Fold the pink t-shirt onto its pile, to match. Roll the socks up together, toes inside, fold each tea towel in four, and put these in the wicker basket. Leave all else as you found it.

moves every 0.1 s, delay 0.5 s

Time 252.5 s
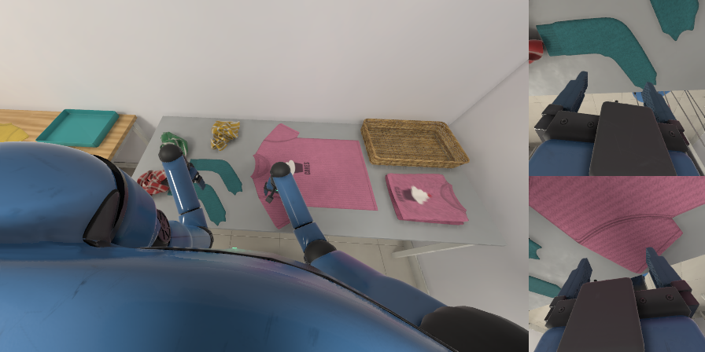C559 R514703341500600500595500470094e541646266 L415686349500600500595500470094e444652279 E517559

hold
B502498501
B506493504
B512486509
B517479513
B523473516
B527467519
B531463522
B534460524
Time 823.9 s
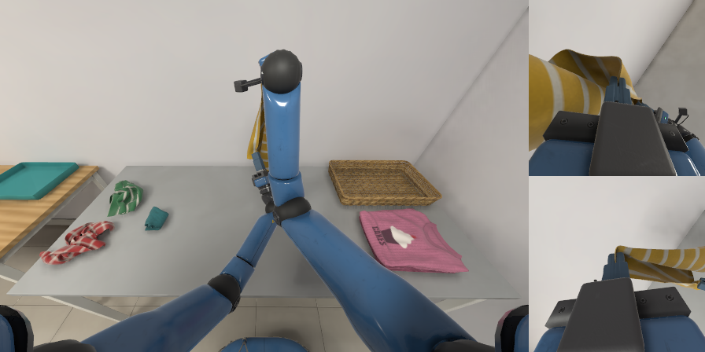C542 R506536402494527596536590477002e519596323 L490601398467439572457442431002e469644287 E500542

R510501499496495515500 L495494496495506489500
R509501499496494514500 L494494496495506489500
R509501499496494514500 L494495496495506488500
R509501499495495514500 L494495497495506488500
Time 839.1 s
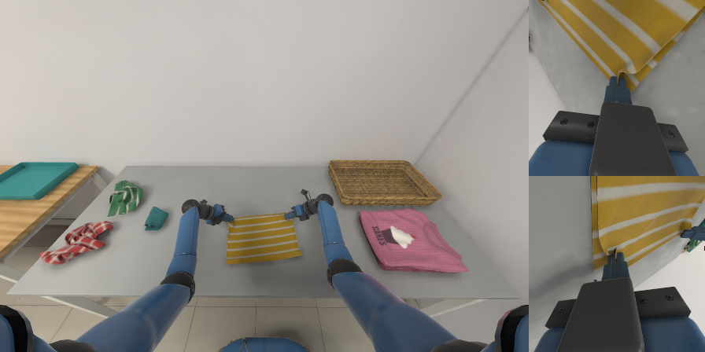C542 R527695387435574518427446458002e558641297 L457695384562574526433567469002e436645291 E500542

R500499504
L499499501
R502499500 L498498501
R503499499 L498498500
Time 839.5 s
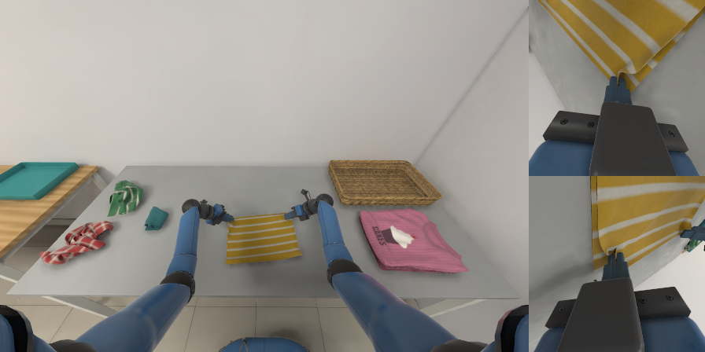C542 R527695388436574518426447459002e557640298 L458695385562574526433567468002e436645291 E500542

R506498500 L494498500
R509497500 L491498500
R512496500 L488496500
R514494500 L485494500
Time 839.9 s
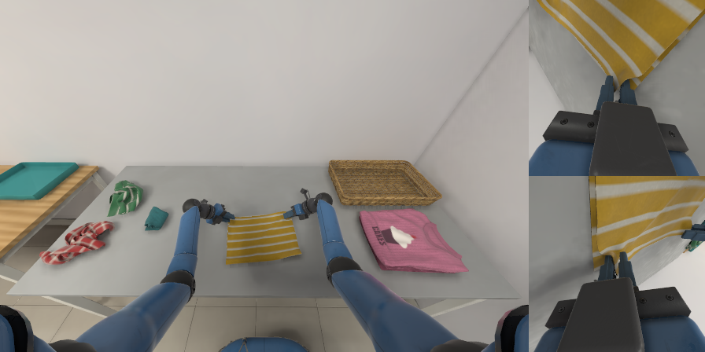C542 R527695388436575519426447459016e557640298 L458695385561575526432566468016e436645291 E500542

R518490500 L482491500
R519486499 L481487499
R519480499 L481480498
R516477498 L484476498
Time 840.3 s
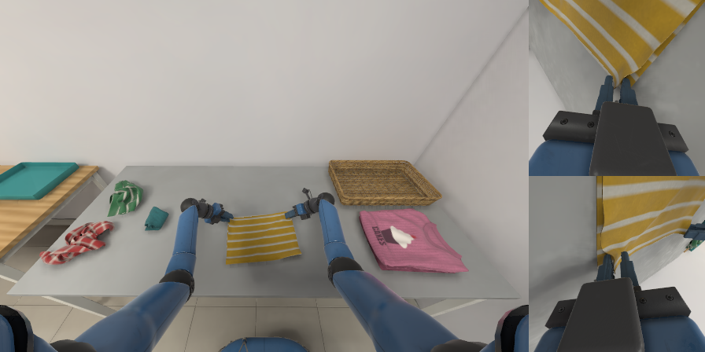C542 R530694388436575519426447459016e559640298 L454694385561575526432566468016e434644292 E500542

R510484498 L490483499
hold
hold
R499500500
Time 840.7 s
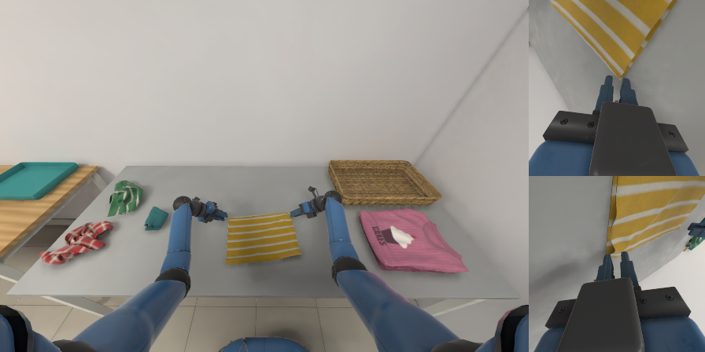C542 R538689388436575519426447459016e562639298 L446690385561575526432566468016e431643292 E500542

hold
hold
B502497503
B507489513
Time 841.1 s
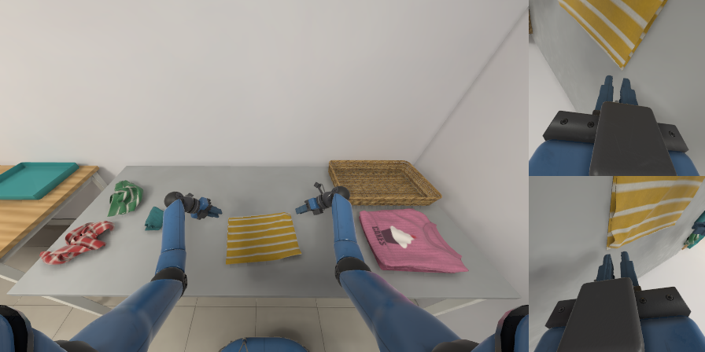C542 R542684388436575519426447459016e563639298 L443684385561575526432566468016e430643293 E500542

L501500500 B513478527
B520468539
B526460548
B530455554
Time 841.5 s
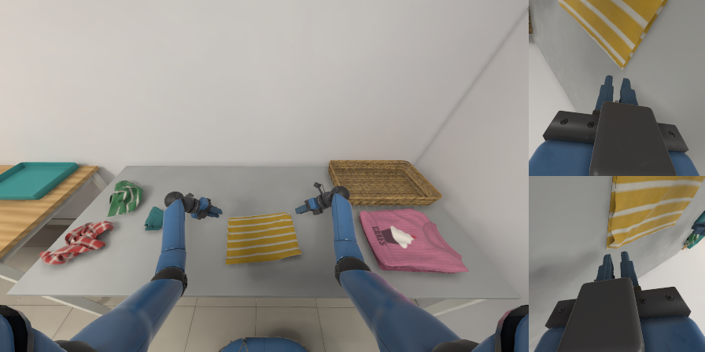C542 R542684388436575519426447459016e564640298 L443684385561575526432566468016e430643293 E500542

B531453557
B530455556
B527459551
B522466543
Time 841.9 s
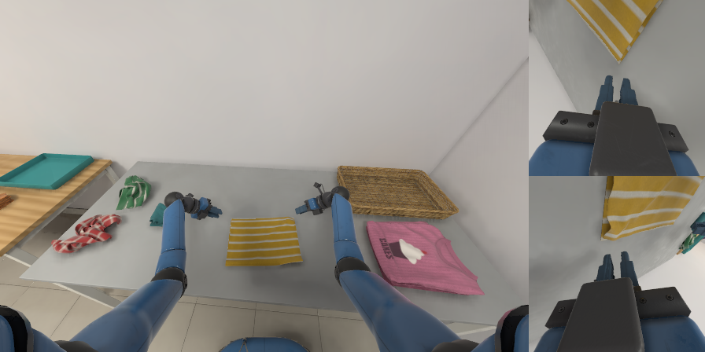C542 R542684388436575519426447459016e564640299 L443684385561575526432566468016e430643293 E500542

B516475532
B509486518
hold
hold
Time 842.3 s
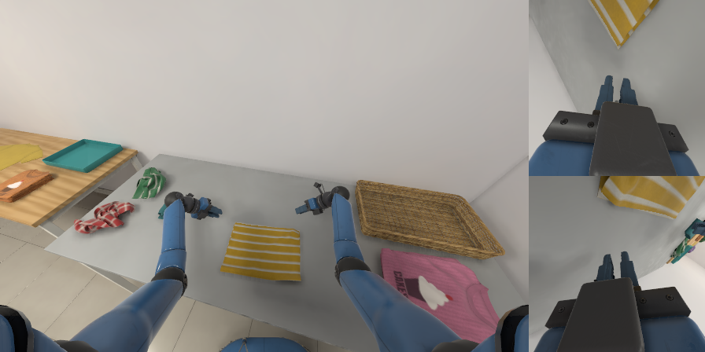C542 R541684388436575519426447459016e562639296 L443684385561575526432566468016e429643292 E500542

hold
hold
hold
hold
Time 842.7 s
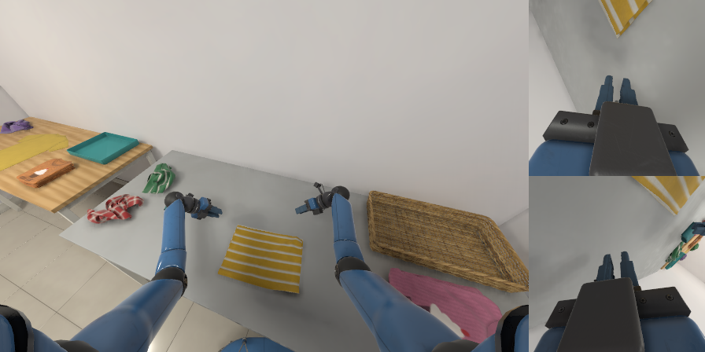C542 R541684387436575519426447459016e562639297 L443684384561575526432566468016e429643292 E500542

hold
hold
hold
R499499499501498499540 L502500498498499500540
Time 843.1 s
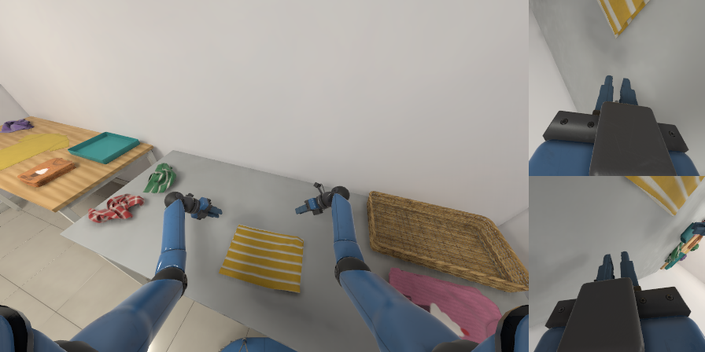C542 R542684388436575519426447459016e563640298 L443684385561575526432566468016e430643293 E500542

R498500499502496498540 L506500497496497500540
R497501498503493497540 L511501495494494501540
R496501496504489496540 L515502493492492501540
R495500495506487495531 L518502490489490501538
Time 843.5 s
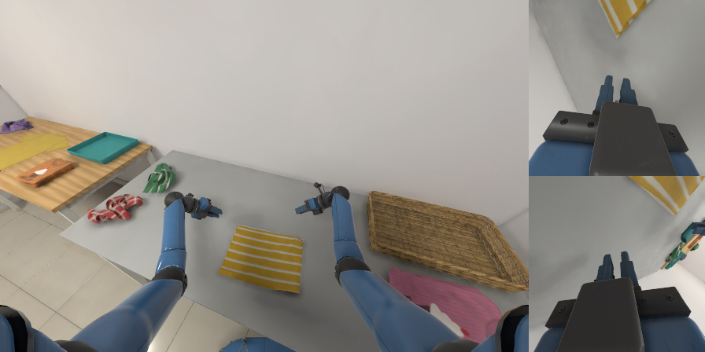C542 R542684388436575519426447459016e564640298 L443684385561575526432566467016e430643293 E500542

R494500495507486495500 L519502487487489501500
R493501495507485495500 L519502487487488501500
R493501495507484494500 L520502486487488501500
R493501494506484494500 L520502486487488501500
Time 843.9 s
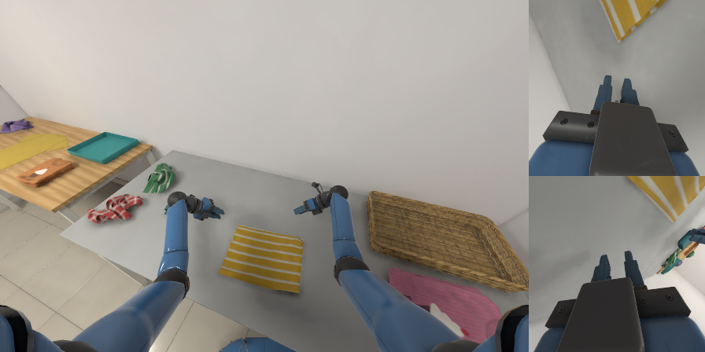C542 R540684386438577515429454447049e562639299 L448685382557578524436561454041e432645291 E500542

R494501495506484494500 L519502486487488500500
R493501495507484494500 L518501486487488500500
R493501494507484495500 L518501486487488502500
R493501494506484495500 L517501485489487503500
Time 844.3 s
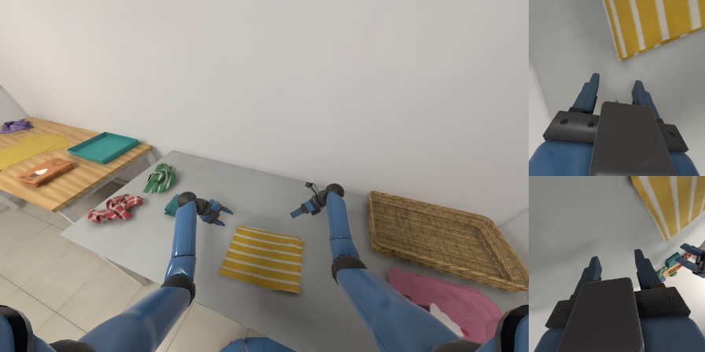C542 R537685385441580510439464429058e560639300 L456686377553583519444550434057e437647288 E500542

R493501494505484495500 L516502485490486503500
R494501494505484496500 L516501484491485503500
R493501494505484496500 L516501483491485503500
R493500494505484496500 L515501482491485503500
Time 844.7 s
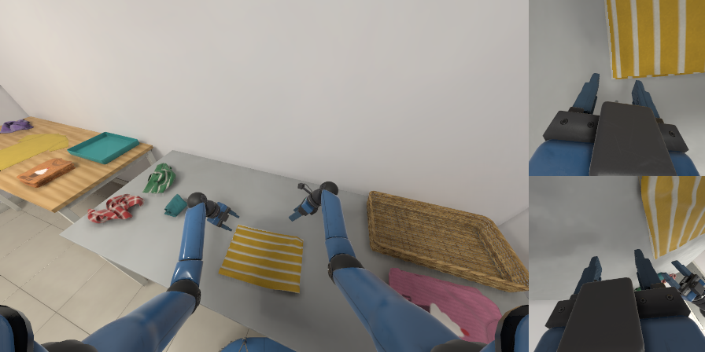C542 R534685382447585505456477413058e558639300 L464686371548587511457535417057e441649286 E500542

R493500494505483496500 L514501481491486504500
R493501494506483496500 L513501481490486504500
R493501494506484496500 L513501481490485503500
R493502494505484496500 L513501481492484503500
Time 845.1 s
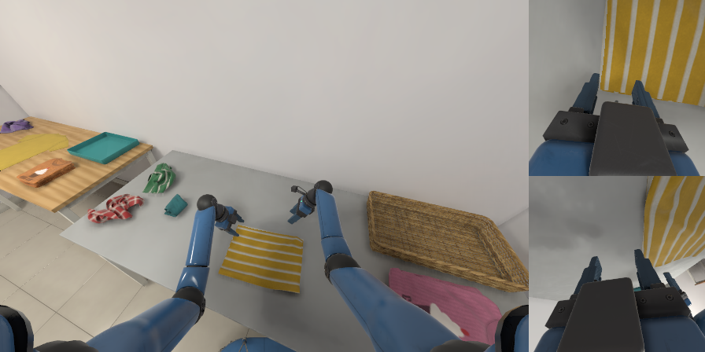C542 R531686380453588499478487403058e555638300 L471687364542590509476520405057e445651281 E500542

R492502494504483496500 L513501481494484504500
R492501494504483496500 L513502481494484504500
R491501494504483497500 L512501482495484504500
R492502493503483497500 L511501481496483504500
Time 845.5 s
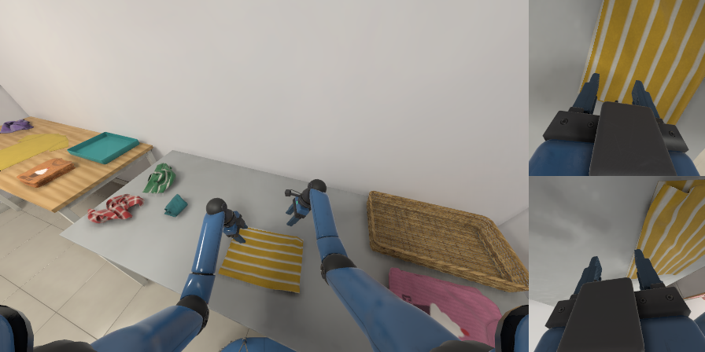C542 R528687377459591496502496400058e552639300 L477688356535594504498505400057e448653276 E500542

R492502493503484497500 L511501480496483504500
R491501494503484497500 L510502480495484504500
R491502494504483497500 L510502480495484504500
R491502494504483497500 L509501480496483503500
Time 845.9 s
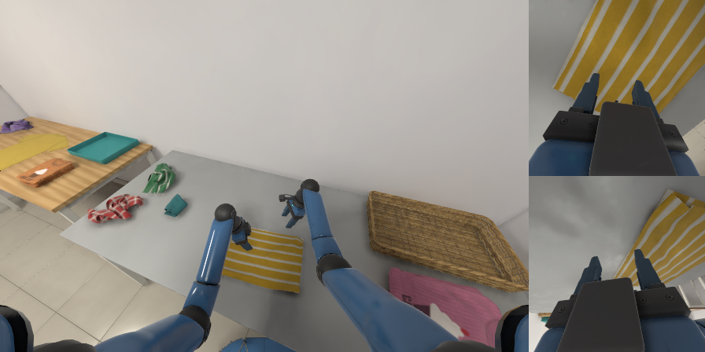C542 R525687375466594492528502404058e549639300 L483688347528596504523497403057e450655270 E500542

R491502494503483497500 L509501480496483503500
R491501494502483497500 L508501480497483503500
R491501494502484497500 L508500481499483503500
R491502494502484497500 L507501481499482503500
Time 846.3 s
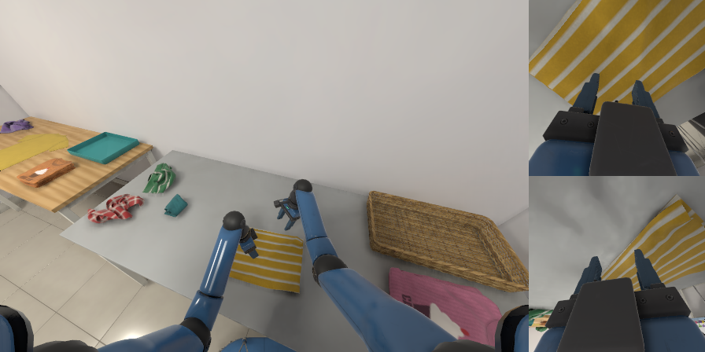C542 R520689372474596489554505416058e546639299 L488689337520598504550493414057e451656264 E500542

R491502493502484498500 L507501482500482502500
R490501493501484498500 L507500481500483502500
R490501494501483497500 L507500481500483502500
R490502494502483497500 L506501481500482502500
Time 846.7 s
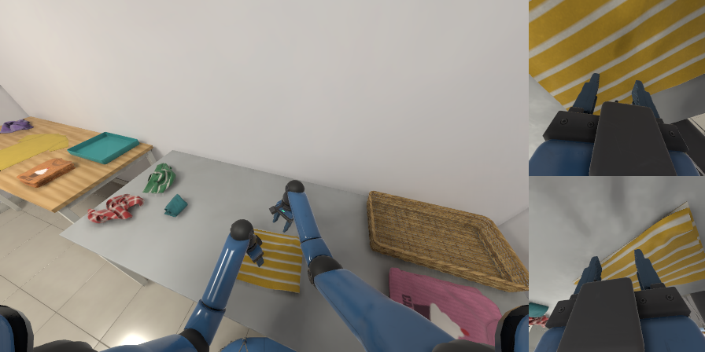C542 R516689369482597486574505433058e542639299 L491689329514599506571494430057e451657258 E500542

R491502494502484498500 L505500482500483502500
R492501495501486498500 L504500483500485502500
R493501496501488498500 L504500486500487502500
R495501497501491499500 L502501490499490502500
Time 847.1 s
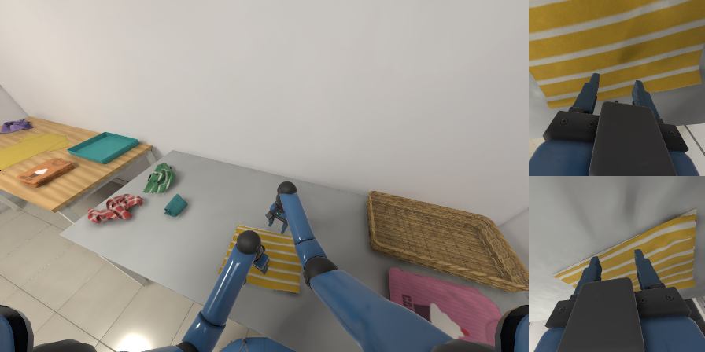C542 R513690367488598484587503451058e539639298 L494690322509599508586496449057e449658252 E500542

R497500498500494499500 L501500493499494501500
R498500499 L501500497500497500500
hold
hold
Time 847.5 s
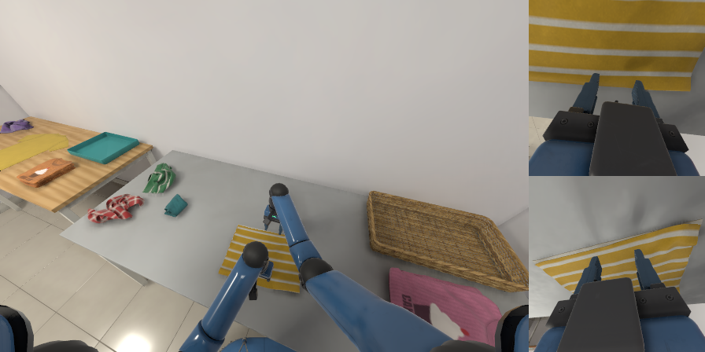C542 R509691365495599485596501472058e536639297 L496690315504599511596500471057e448659249 E500542

hold
hold
hold
R501499500
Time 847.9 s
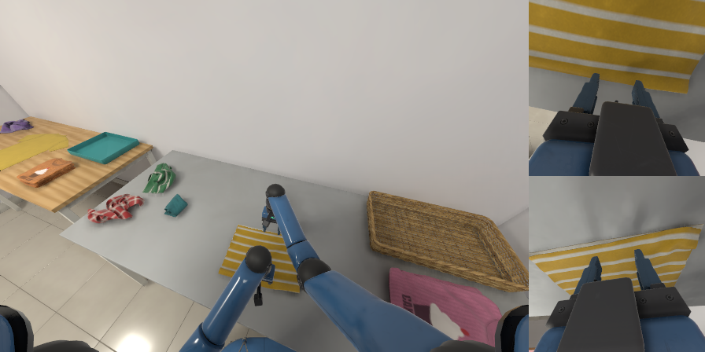C542 R508691364496599485597500477058e535639297 L496690313502599510597500477057e448659248 E500542

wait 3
R500502500 L501502500
R501505500 L501504500
R502507499 L500507500
R502509499 L500509500
R502510499 L501509500
R502510499 L501509500
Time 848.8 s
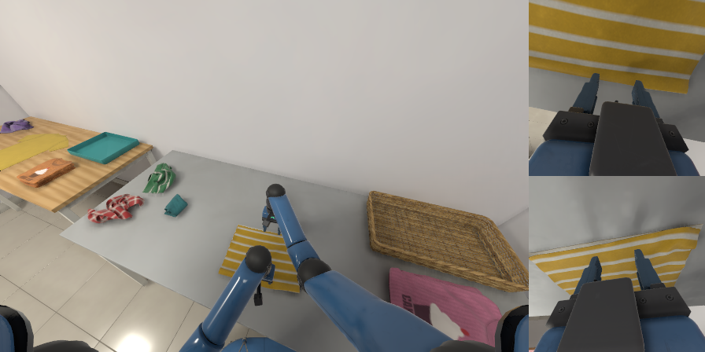C542 R508691364496599485597500477058e535639297 L496690313502599510597500477057e448659248 E500542

R501508500 L500508500
R501505500 L500505500
R501502500501500501500 L500502500
hold
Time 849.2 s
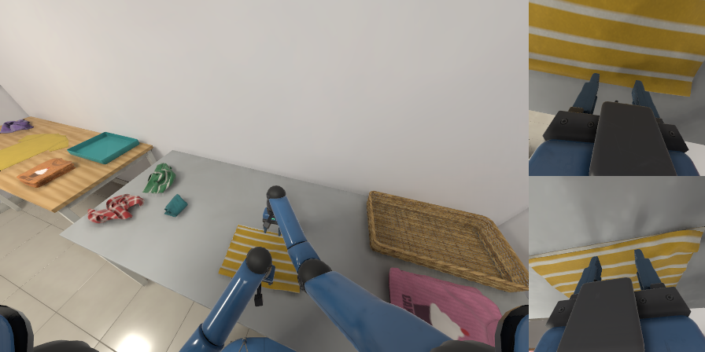C542 R509695364496599484597500477058e535640297 L496694313502599510597500477057e447659247 E500542

L500500500
hold
hold
hold
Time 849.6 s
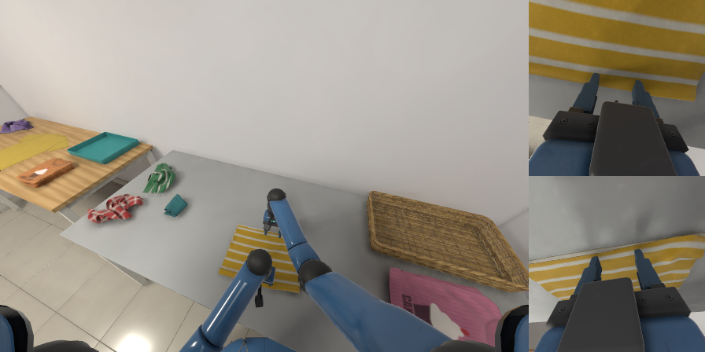C542 R510698364496599485597500477058e536640296 L497696313502599510597500477057e447659247 E500542

R500501500 L500500500
R500502500 L500502500
R500503499 L500503500
R499503499 L500503500
R499503499 L500503500
R500503499 L500503500
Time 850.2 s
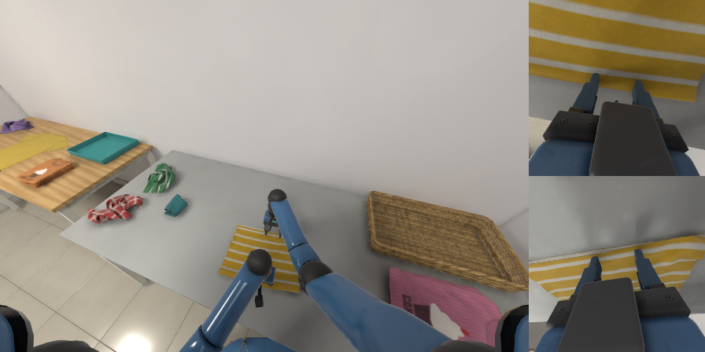C542 R510698364496599485597501477058e536640296 L497697313502599510597500477057e447659247 E500542

R500504499 L500502500
R500504499 L500502500
L500502501
L500502501
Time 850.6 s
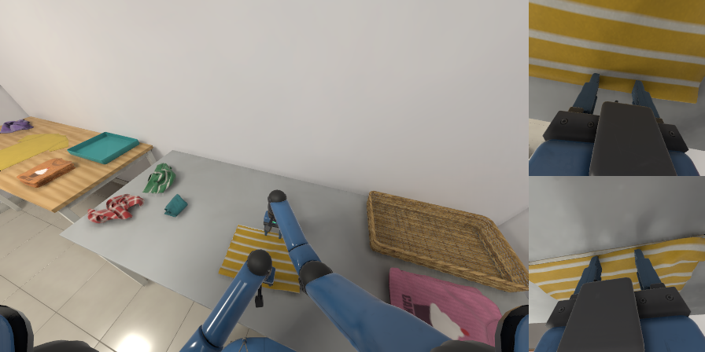C542 R509699363496599485597501477058e536640296 L497698313502599510597500477057e447659247 E500542

hold
R500504499 L500500500
hold
hold
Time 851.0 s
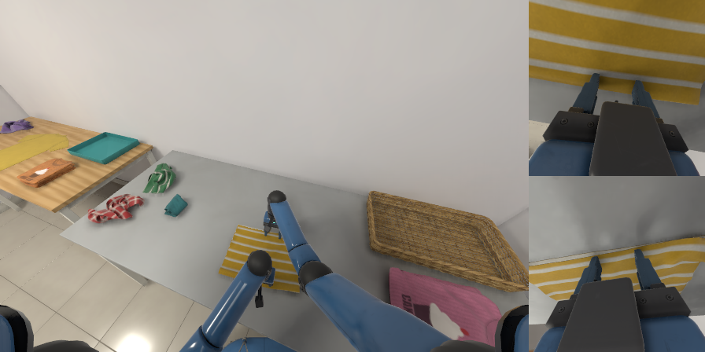C542 R509700364496599486597501477058e536640296 L497699314502599510597500477057e447659247 E500542

L500502501
L500504501
R500503499 L500504501
L500504501
hold
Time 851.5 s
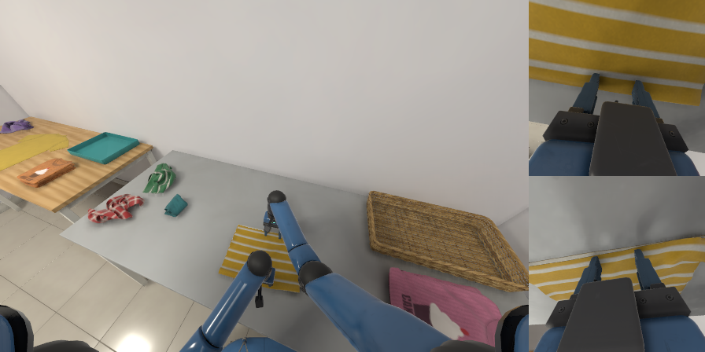C542 R509699364496599486597500477058e536640296 L497699314502599510597500477057e447659247 E500542

hold
R500503500499500500497 L500504500500500500497
R500504500 L500503500
hold
R500504499500500501497
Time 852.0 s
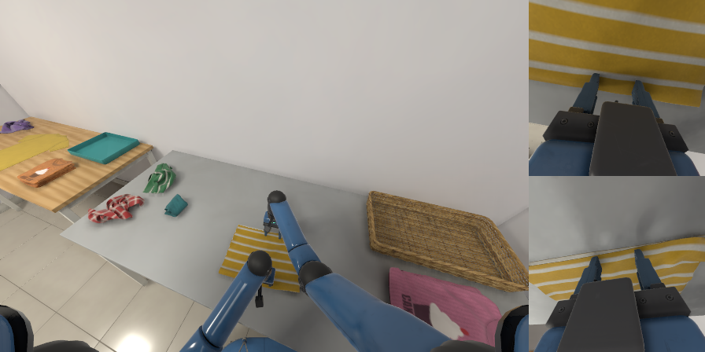C542 R510700364496599486597500477058e536640296 L497700314502599510597500477057e447659247 E500542

L500503501500500500497
R500503499499500500497
L499504500500500500497
R500504500499500500497
L500503500500500500497
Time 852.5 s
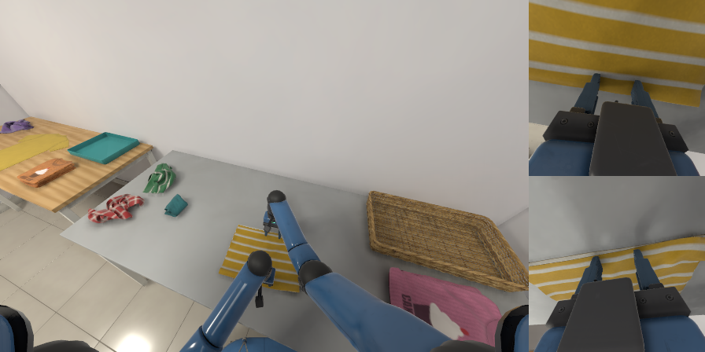C542 R509699364496599486597501477053e536640296 L497700314503599510597500477055e447659247 E500542

R500504499500500501497
L500504501500500500497
R501504500500500500497
L499503500499500500497
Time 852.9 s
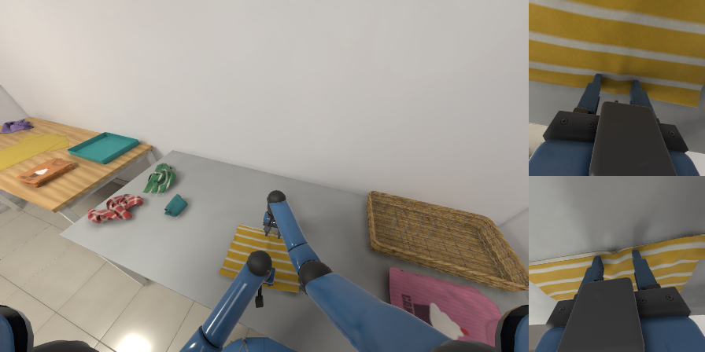C542 R509700364496599485597500477048e536640297 L497700314503599510597500477049e447659247 E500542

R500503500499500500497
L500504500500500500497
R500504499499500500497 L500504500
L499504500500500500497
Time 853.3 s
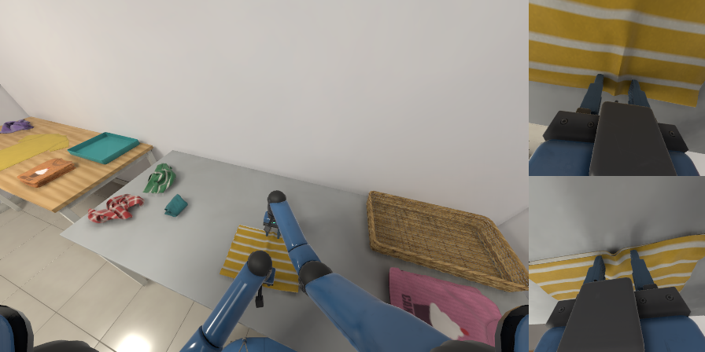C542 R509700364496599486597500477042e536640296 L497700314503599511597500477044e447659247 E500542

R500504500500500501497
R500503500 L500504500500500500497
R500504500500500500497
R500504500 L499504500500500500497
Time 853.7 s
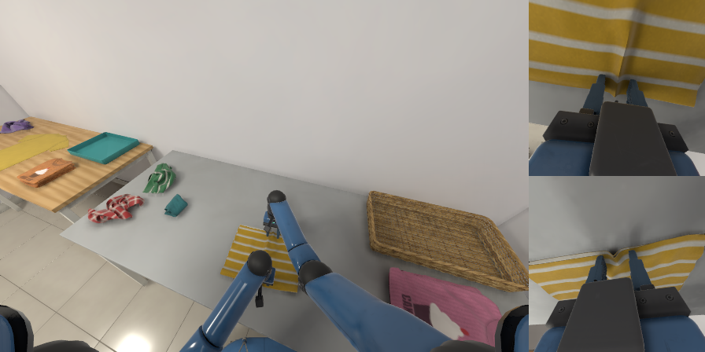C542 R509700364496599485597500477037e536640297 L497700314503599510597500476036e447659247 E500542

R500504500499500500497
L500504500499500500497
R500504499499500500497
L499504500500500500497
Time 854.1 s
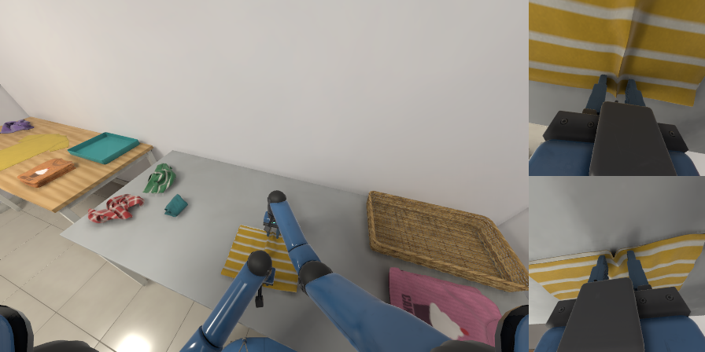C542 R509700364496599486597500477032e536640296 L497700314503599511597500476031e447659247 E500542

R501504500500500500497
L500504500500500500497
R500504499500500500497
L499504500500500500497
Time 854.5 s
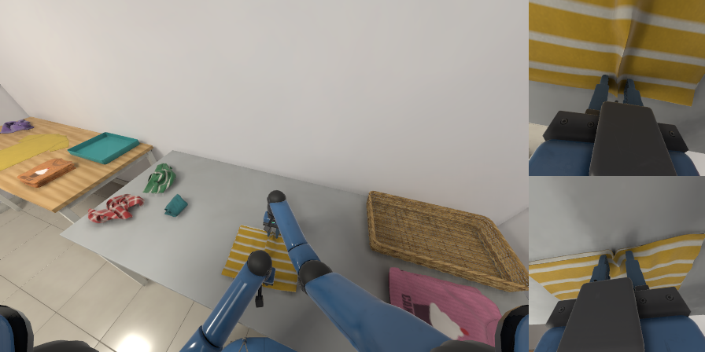C542 R509700364496599485597500477028e536640297 L497700314503599510597500477029e447659247 E500542

R500504500499500500497
L500504500499500500497
R501504499499500500497
L499504500500500500497
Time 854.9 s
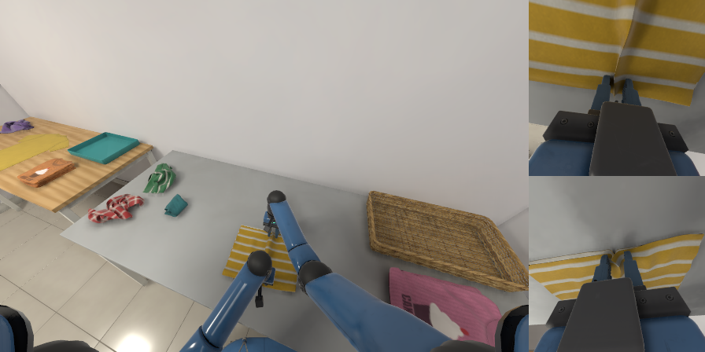C542 R509700364496599486597500477023e536640296 L497700314503599510597500477024e447659247 E500542

R501504500500500501497
L500504500500500500497
R500504499499500500497
L500504500499500500497
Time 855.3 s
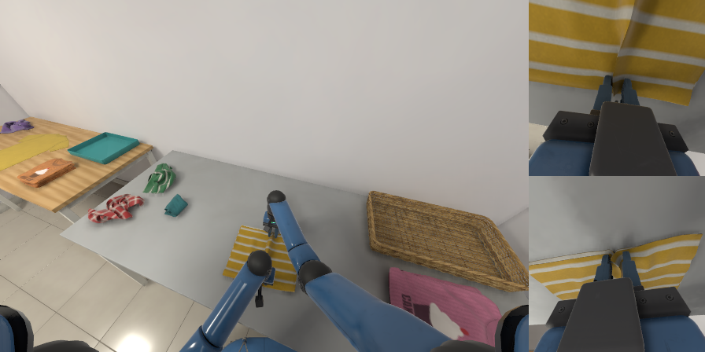C542 R509700364496599485597500477019e536640297 L497700314503599510597500477020e447659247 E500542

R500504500500500500497
L500504500500500500497
R500504500499500500497
L500504501500500500497
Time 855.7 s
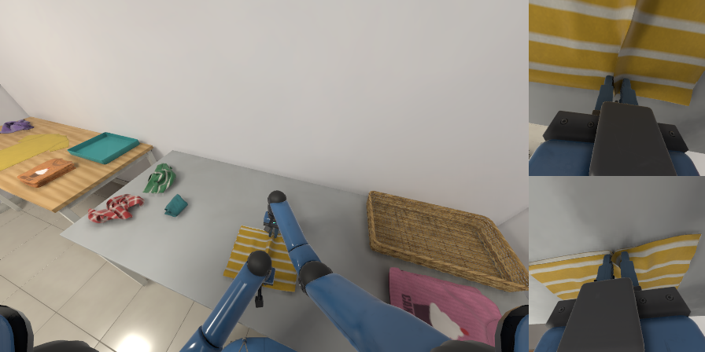C542 R510700364496599485597501477015e536640296 L497700314503599511597500477016e447659247 E500542

R500504500500500500497
L499504500500500500497
R501504499499500500497
L500504500500500500497
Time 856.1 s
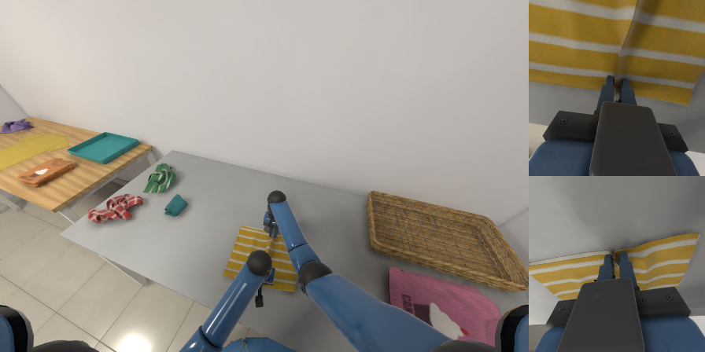C542 R509700364496599485597500477012e536640297 L497700314503599510597500476013e447659247 E500542

hold
hold
R501504500500500500497
hold
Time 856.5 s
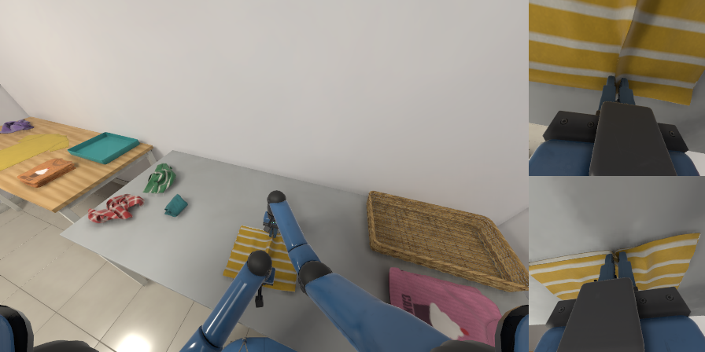C542 R509700364496599486597500477007e536640296 L497700314503599510597500476010e447659247 E500542

hold
hold
hold
R501504499499500500490
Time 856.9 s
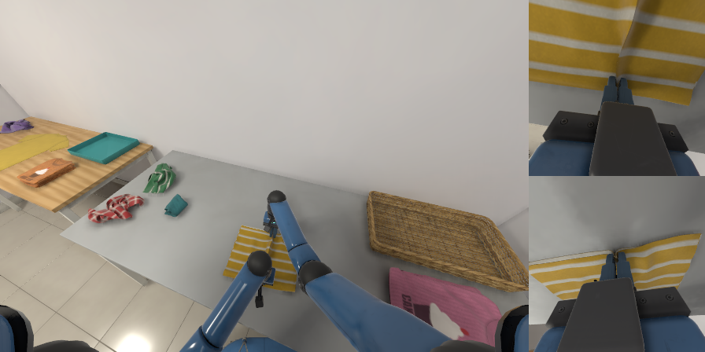C542 R509700364496599486597501477004e536640296 L497700314503599511597500476006e447659247 E500542

R501502499 L499501500
R501500500 L499499500
L500499501
R500500500
hold
R500500499
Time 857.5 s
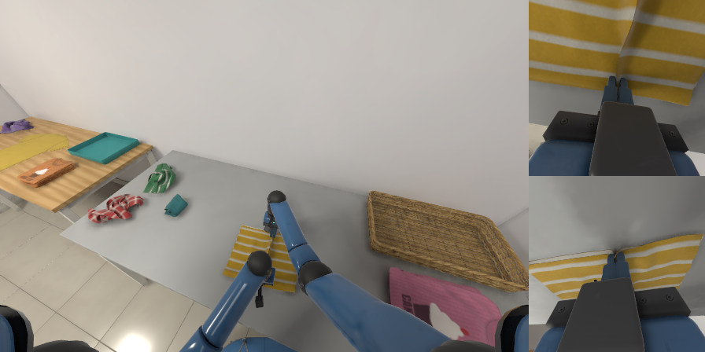C542 R509699364496599485597501477003e536640296 L497700314503599510597500476006e447659247 E500542

hold
R500500500
R500495500e500495500 L500495500e500495500
R500487500e500487500 L500487499e500487500
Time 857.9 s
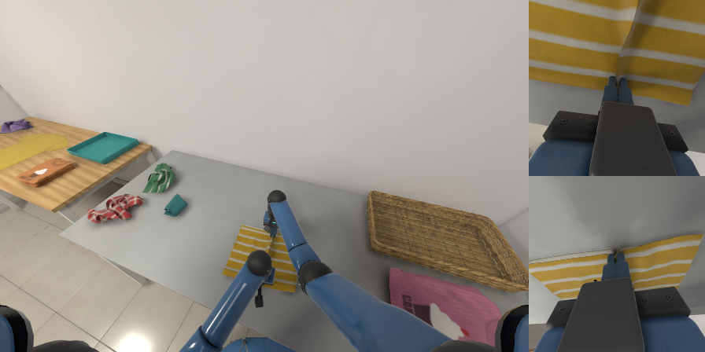C542 R509699363496599485597500477003e536640296 L497700314503599510597500476006e447659246 E500542

R500479500e500481500 L500479499e501481501
R500476500e500480500 L500476499e501479501
R500476499e500480499 L500477500e501480501
R500480500e500480499 L500481500e500480501
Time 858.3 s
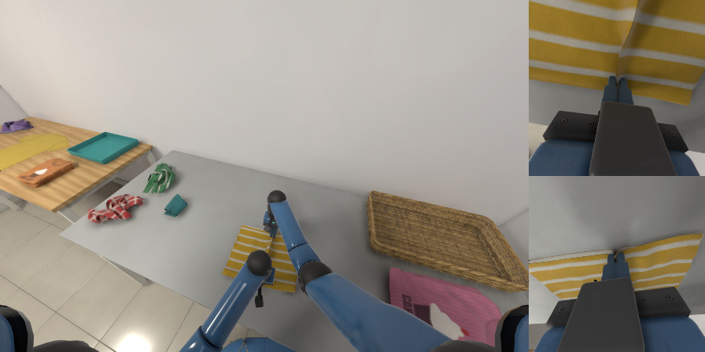C542 R509699363496599485597500477003e536641296 L497699314503599510597500476006e447660246 E500542

R500489500e500482500 L500488500e500482500
L500496500
hold
hold
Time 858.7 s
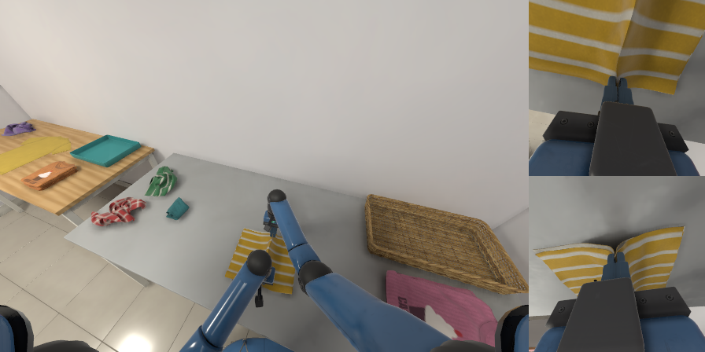C542 R509698363496599485597500477003e536640296 L497698314503599510597500476006e447659247 E500542

hold
R500499500
hold
R500499500
